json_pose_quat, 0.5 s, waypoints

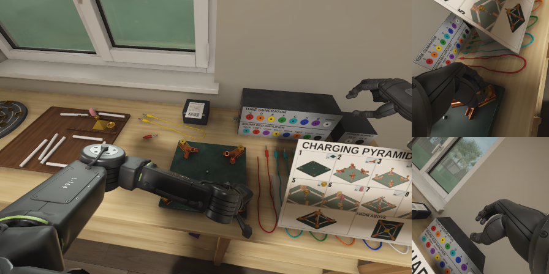R 510 -289 372, 58 27 -76, 69 32 65, 28, tips 13 19 105, 20 59 105, 5 60 105, -8 34 55, -18 33 50. L 364 -70 51, 1 0 -100, -80 60 -1, 9, tips 8 -29 102, 19 -50 104, 4 -52 104, -8 -34 53, -18 -33 48. Base. Head 8 48. Camera 128 10 630, 66 9 -74, 14 -99 0
{"right": {"position": [0.510, -0.289, 0.372], "rotation": [0.184, 0.506, 0.791, 0.290], "gripper": 0.028, "thumb": [0.013, 0.019, 0.105], "index": [0.020, 0.059, 0.105], "middle": [0.005, 0.060, 0.105], "ring": [-0.008, 0.034, 0.055], "little": [-0.018, 0.033, 0.050]}, "left": {"position": [0.364, -0.070, 0.051], "rotation": [0.003, -0.449, 0.894, -0.003], "gripper": 0.009, "thumb": [0.008, -0.029, 0.102], "index": [0.019, -0.050, 0.104], "middle": [0.004, -0.052, 0.104], "ring": [-0.008, -0.034, 0.053], "little": [-0.018, -0.033, 0.048]}, "base": [0.000, 0.000, 0.000], "head": [0.139, 0.837]}

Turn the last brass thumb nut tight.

{"right": {"position": [0.511, -0.289, 0.371], "rotation": [0.184, 0.506, 0.791, 0.289]}, "left": {"position": [0.363, -0.069, 0.041], "rotation": [-0.002, -0.123, 0.992, -0.002], "gripper": 0.000, "thumb": [0.014, -0.043, 0.097], "index": [0.018, -0.042, 0.102], "middle": [0.005, -0.045, 0.101], "ring": [-0.008, -0.034, 0.050], "little": [-0.018, -0.033, 0.044]}, "base": [0.000, 0.000, -0.001], "head": [0.142, 0.837]}
